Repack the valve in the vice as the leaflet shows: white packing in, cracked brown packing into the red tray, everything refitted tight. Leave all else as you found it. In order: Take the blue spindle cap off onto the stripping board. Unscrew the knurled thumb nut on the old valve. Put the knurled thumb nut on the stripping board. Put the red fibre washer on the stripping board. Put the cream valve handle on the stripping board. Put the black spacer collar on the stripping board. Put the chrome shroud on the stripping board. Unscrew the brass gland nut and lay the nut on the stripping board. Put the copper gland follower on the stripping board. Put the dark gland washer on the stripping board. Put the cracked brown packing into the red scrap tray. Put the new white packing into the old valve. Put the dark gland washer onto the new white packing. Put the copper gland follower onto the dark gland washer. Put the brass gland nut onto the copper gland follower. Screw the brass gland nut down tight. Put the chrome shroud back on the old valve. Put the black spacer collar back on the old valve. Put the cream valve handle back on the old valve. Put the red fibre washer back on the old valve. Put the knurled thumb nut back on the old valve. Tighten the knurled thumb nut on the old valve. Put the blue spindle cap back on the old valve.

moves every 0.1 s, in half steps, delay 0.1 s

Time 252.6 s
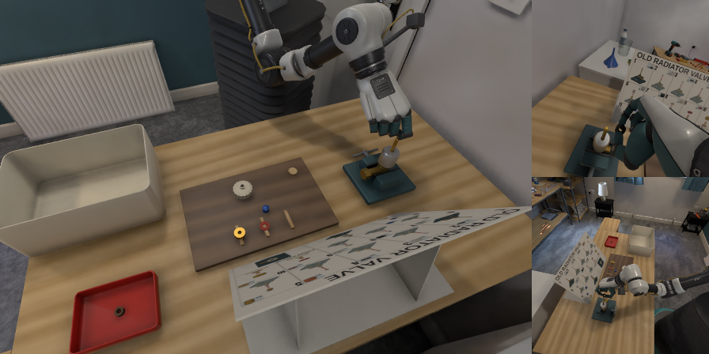C552 R572605361534594504521496402005t518532606i519560608m507545562r490543555l478542551e512609434

R520496509
R526496511
R524498511
R518500509
R512500506
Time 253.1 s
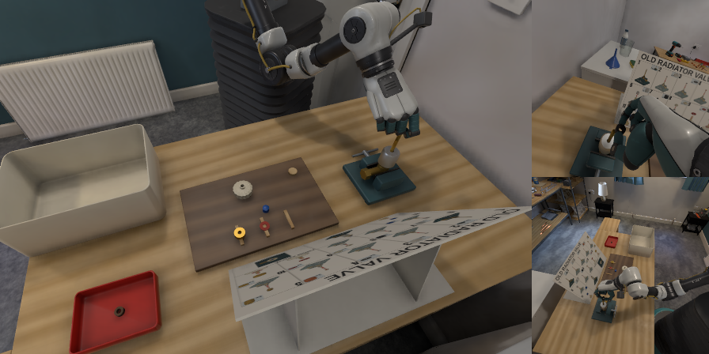C552 R576605362534594504521496402005t518532606i519560608m507545562r490543555l478542551e516608436

R506498504
R502498504
R500500504
R500504502
R500506502
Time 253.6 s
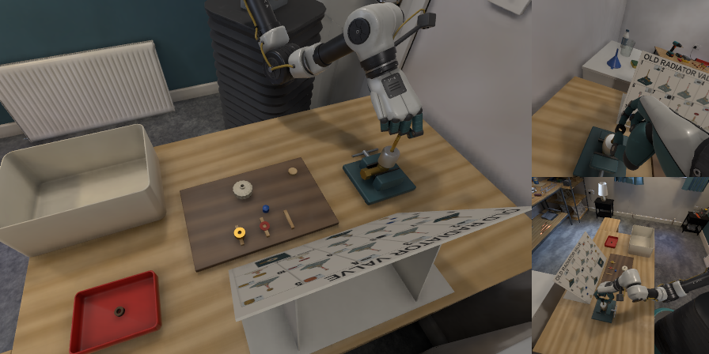C552 R578605362534594504521496402005t518532606i519560608m507545562r490543555l478542551e517608437

R500506502
R498510502
R498518502
R500532504
R500540504
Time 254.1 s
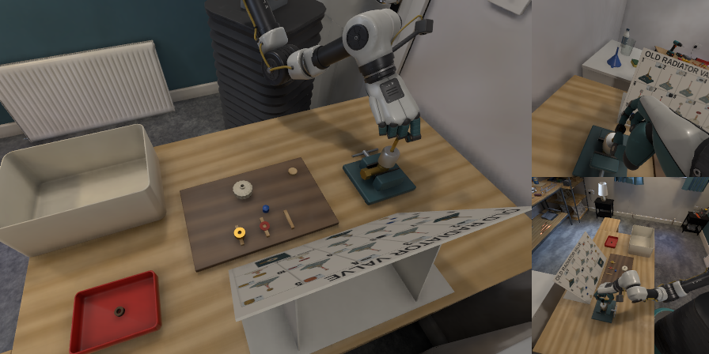C552 R578609362534594504521496402005t518532606i519560608m507545562r490543555l478542551e516610438

R500546504
R500544502
R500536502
R500524502
R500510502
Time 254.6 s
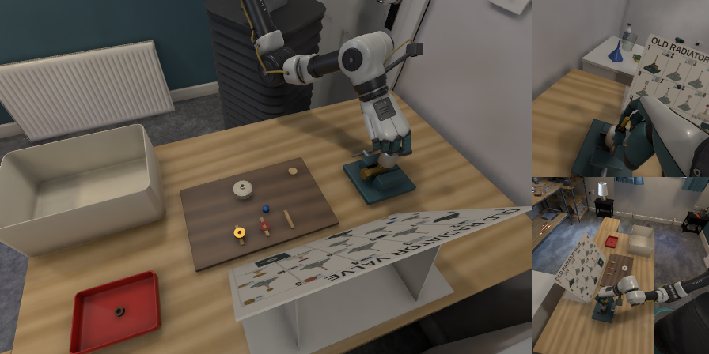C552 R578620362534594504521496402005t518532606i519560608m507545562r490543555l478542551e513613441

hold
hold
hold
R500496502500502500500t501503499i500496498
R500496502500504500500t499500500i500499500
Rt500498500i500502500
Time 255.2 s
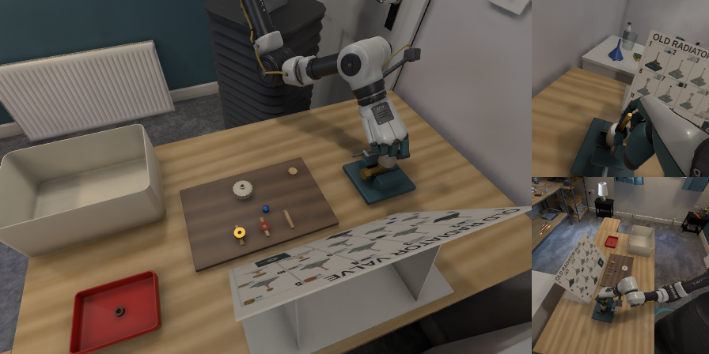C552 R578621362534594504520496402005t518532606i519560608m507545562r490543555l478542551e513614442

R500494504t500495501i500504500
R500486504500502500500t499492499i499508499m500499503r500499502l500499501
R500476504t499494500m500499507r500498506l501498505
R500466502t499498500i499504500m500499508r500499504l500499504
R500464502t500501500i499501500m500499507r500497504l501498504
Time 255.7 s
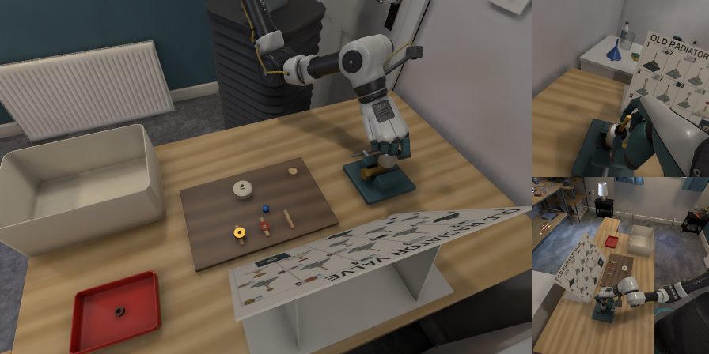C552 R578620362535594503518496402016t517524606i518568608m507544566r490542558l478541552e514613442

R500474502m500500505r500499505l500499504
Rl501499504
Rr500501503
Rr500500502
Rl500500501
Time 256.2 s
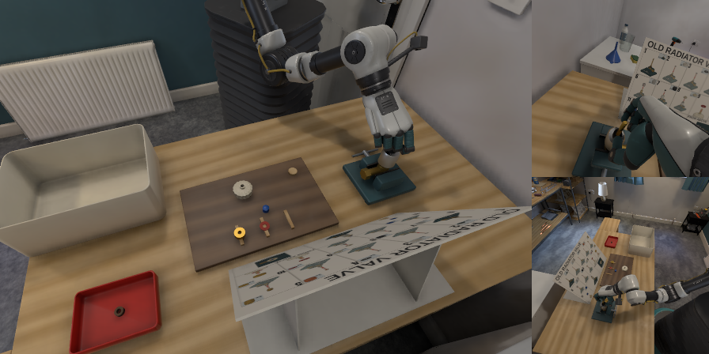C552 R578615362535594503518496402016t518525606i517569608m507544574r490540566l479539559e515612440

Rt500499501i500501502
Rt500494509i498508511
Rt500481517i497522517
Rt499470515i498529513
Rt500470507i500523505
Rt498482500i501514499
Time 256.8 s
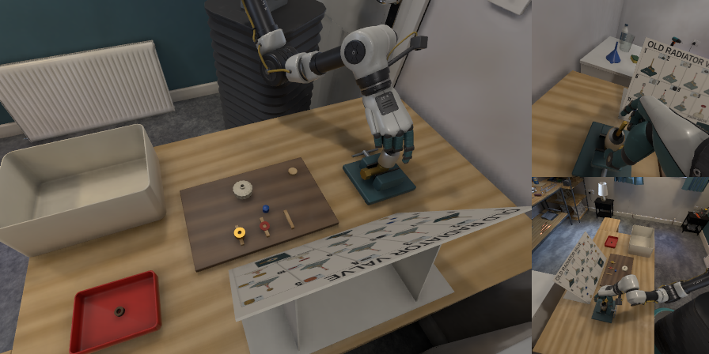C552 R578615362535594503518496402055t517500624i514597626m507544574r490540566l479539560e515612440

Rt498492498
Rt498498499
hold
hold
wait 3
R498480502t500510502i500489502
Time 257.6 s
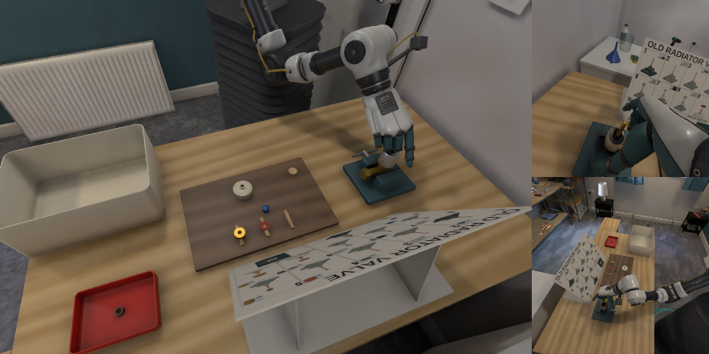C552 R578615362535594503518496402072t515488623i515606623m507544574r490540566l479539560e515612440

R498462502
R500438502t500509501i500491501
R498426504t500505500i500494500
R478426503500506502500t500504500
R454442502500514502500t500501500i500498500
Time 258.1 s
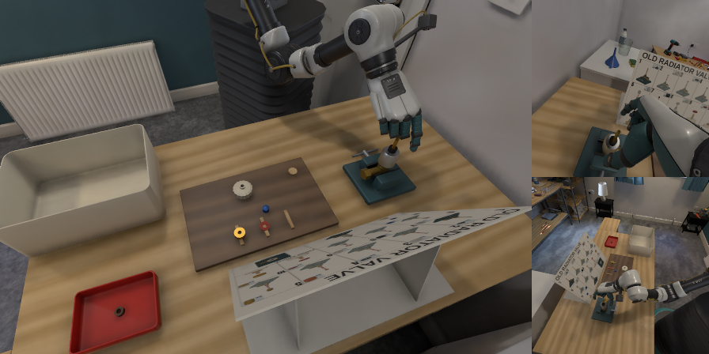C552 R578604362535594503518496402053t515500624i515592625m507544574r490540566l479539560e518609438

R426478499500524502500t500506501i500493501m500500499r500500499l500500499
R408512497500534502500t500502500i500499500m500500501r499500500l500501500
R398534496502538504500t500504500i500496500m499500500r500500499l500500499
R398536496502540504500t500499499i500503499m500500501r500500501l501500500
R398536498502540504500i500503500
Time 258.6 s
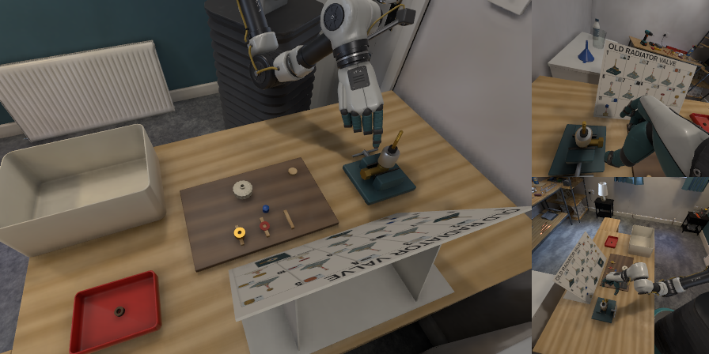C552 R558604361533594495493497400046t515504625i515587625m506544574r490540565l478539559e508611435

R398536498500540504500
R396536498500540504500
R396536496502540504500
R398536496502540502500
R398536496502540504500
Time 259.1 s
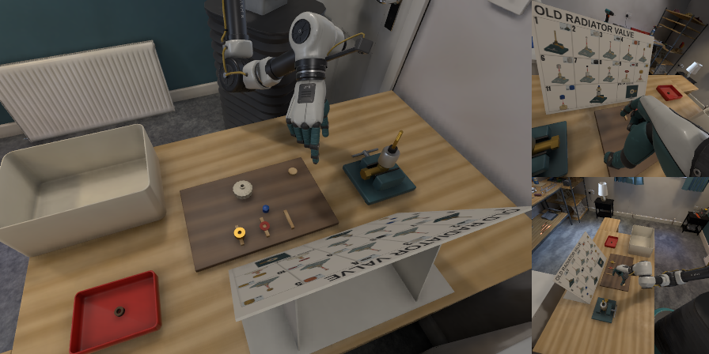C552 R532614359527595486460498408049t515503624i515591626m507544574r490540566l479539559e485616435

R398536498502540504500
R398534498502540504500
R398536496500540504500
R398536496500540504500
R402534496500538504500
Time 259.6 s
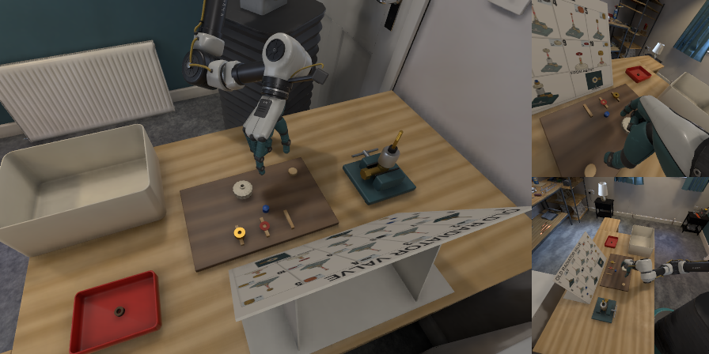C552 R506623357519596479432497427049t515503624i515591626m507544574r490540566l479539559e460611434

R406534495502536502500
R424536497502530502500
R444540498502522502500
R470536501500512502500
R488528500
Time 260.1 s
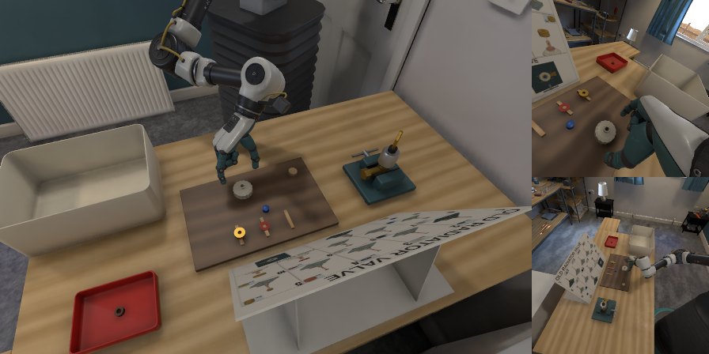C552 R487633356512597477416497446049t515503624i515591626m507544574r490540566l479539559e442599433

R498514502
hold
hold
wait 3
R504496500
hold
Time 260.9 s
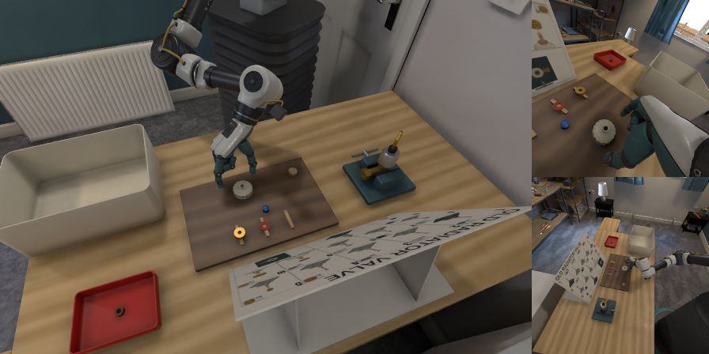C552 R486636356511596476415496447049t515503624i515591626m507544574r490540566l479539559e442601435

hold
hold
R508504494t500506500i500495500
R513510484
R517520479t500506500i500496500
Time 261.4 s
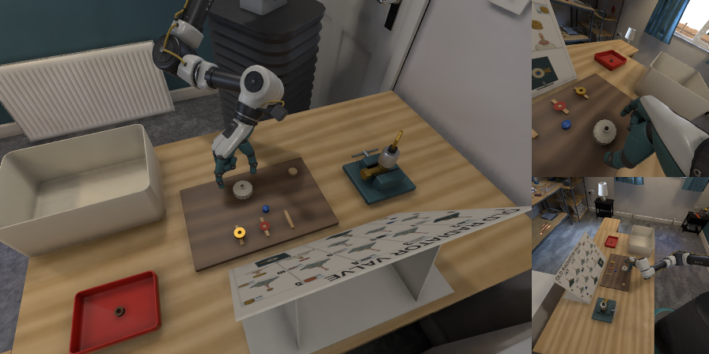C552 R487637356511596476415496447048t515504624i515590626m507544574r490540566l479539559e444602435

R515524481500500500500t500505500i500495500
R510522490t500505500
R506512494t500505500i500495500
R500504500i500495500
R500500502t500504500i500495500
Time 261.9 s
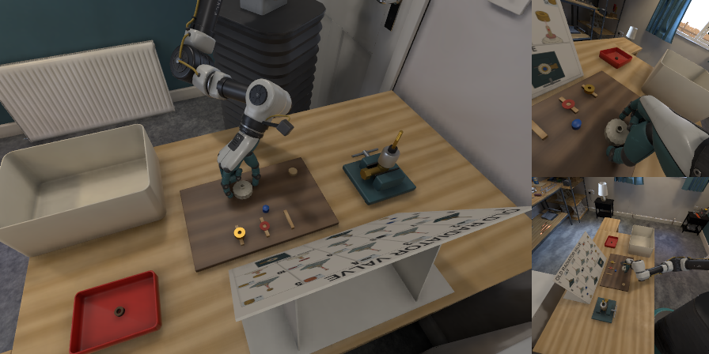C552 R490642351511597476415497447035t515513624i515582626m507544574r490540566l479539559e452609436

Ri500495500
Rt500504500i500495500
Rt500504500i500495500
Rt500501500i500498500
Rt500507500i500493499m500500498r500500498l500500499
Rt501512498i501487497m500500497r500500497l500500497
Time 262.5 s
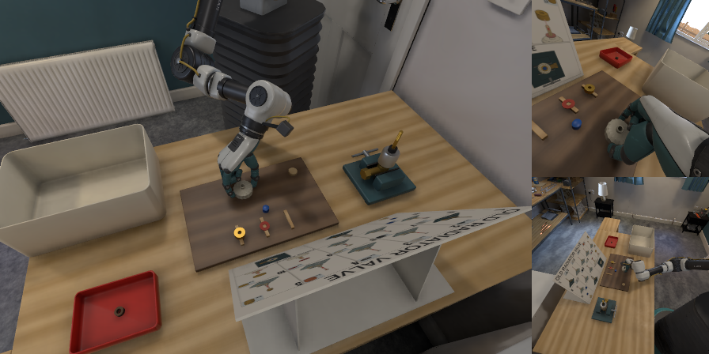C552 R490642351511597476415497447028t515516624i515576626m507544574r490540566l479539559e452609437

Rt501514498i502486497m500500497r500500497
Rt501516497i502485497m500500497r500500497l501500497
Rm500500497r500500497
Rm500500497r500500497l501501498
Rm500500497r500500497l500500498
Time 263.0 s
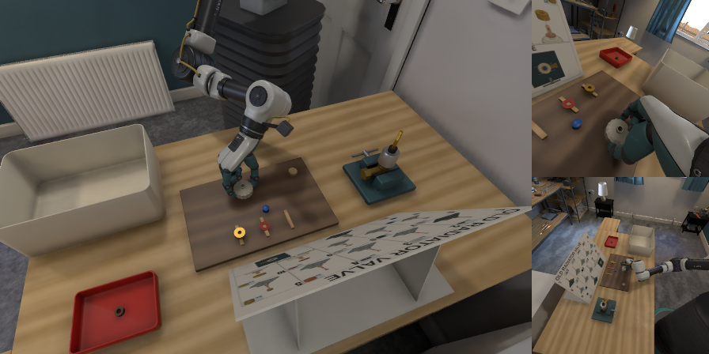C552 R490643351511597476415497447026t515518624i515574625m507544569r490540561l479539555e452609437

R500492502
R502478502m500500497r500501497l500500498
R506462502500498500500
R526448503500490500500m500500497l500501499
R548442506500480500500
R570444509500470500500m500501498r500501499l500501499
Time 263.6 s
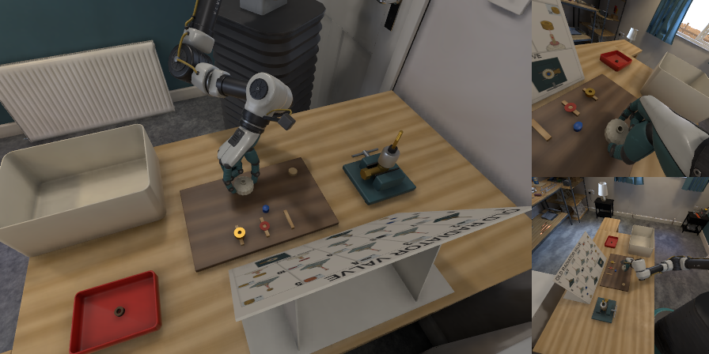C552 R491637351512597476417497445026t515518624i515574625m507544565r490541558l479540552e452607435

R584450511500462500500
R591452513500458500500
R593454513500458500500r499501499l500501499
R593454513498458500500
R592454511498458500500
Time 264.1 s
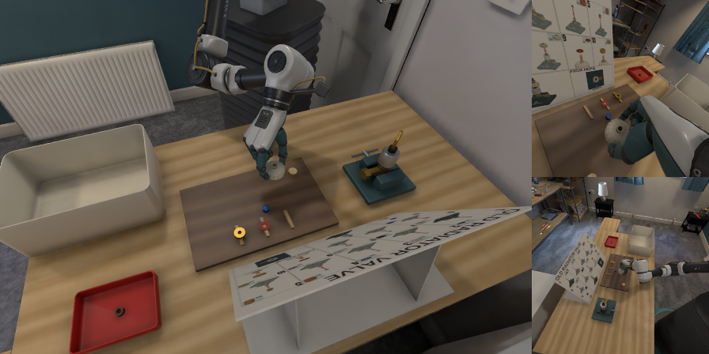C552 R511625354518597482437497422027t515518624i515574625m507545563r490542557l478541551e465613434

R592454511500458500500
R592452511500458500500
R591454513500458498500
R593454513500458498500
R593454513500458498500
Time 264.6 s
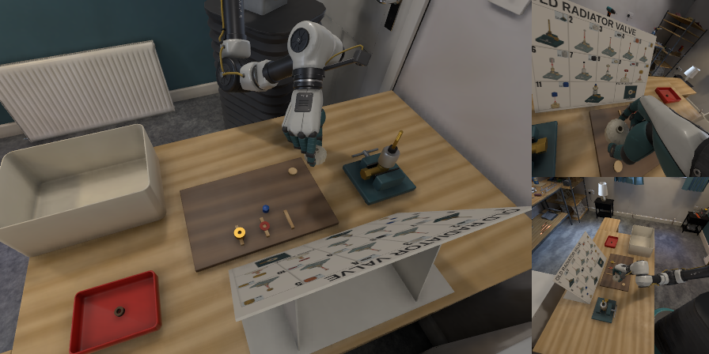C552 R534615356523597489468496405027t515518624i515574625m507545563r490542556l478542551e485615434

R593454513500458500500
R593452513498458500500
R590454511500458500500
R582458511500462498500
R570462509500466498500
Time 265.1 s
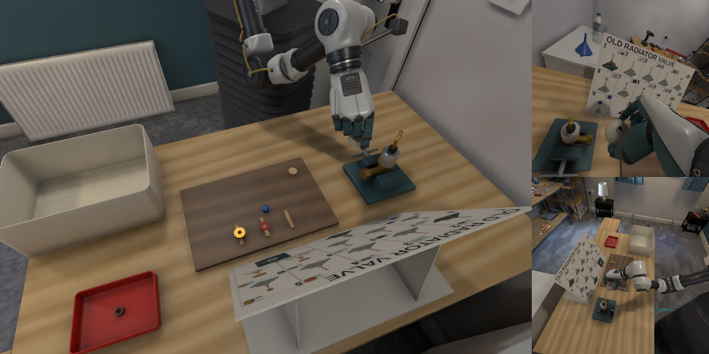C552 R557604359525597498503497400027t515518624i515574625m507545563r490542556l478542551e505610433

R552476508498478498500
R534488507498488500500
R518498505500496500500
hold
hold
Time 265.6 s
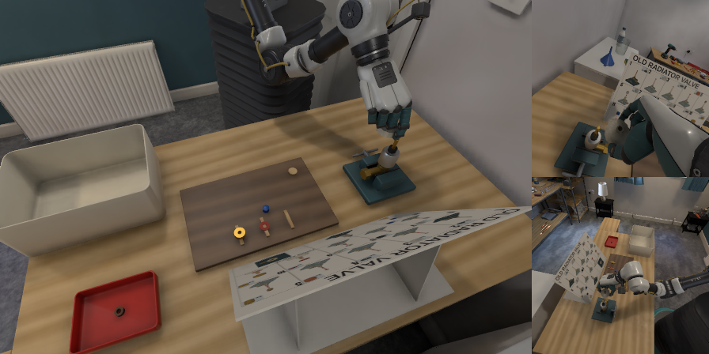C552 R569600360526597502521496402026t515518624i515574625m507545563r490542556l478542551e515606432

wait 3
R498496504
hold
hold
R498496504
hold
hold
R514496505
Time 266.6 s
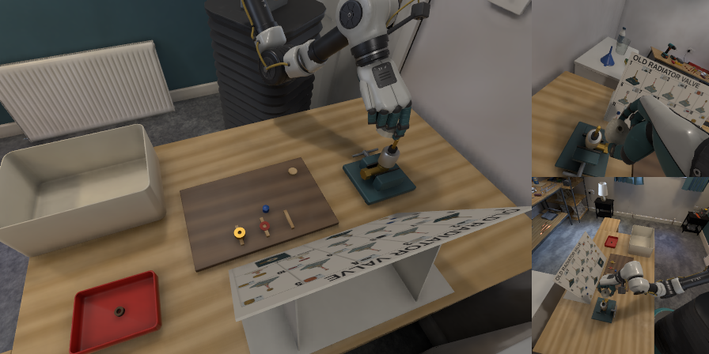C552 R569600360526597502521497402026t515518624i515574625m507545563r490542556l478542551e514606432

R528496509
R540496513
R538498513
R528500511
R516500507
